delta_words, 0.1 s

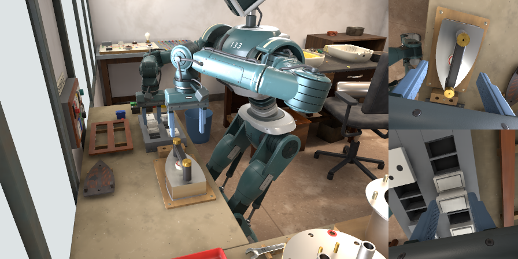R -174 488 1058, -2 100 0, -96 -2 -27, 44. L -22 365 726, 0 100 0, -96 0 -26, 75. Base. Camera 560, 0 45 89, 100 0 0

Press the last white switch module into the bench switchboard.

R down 14 close 8 L right 0 B500500500
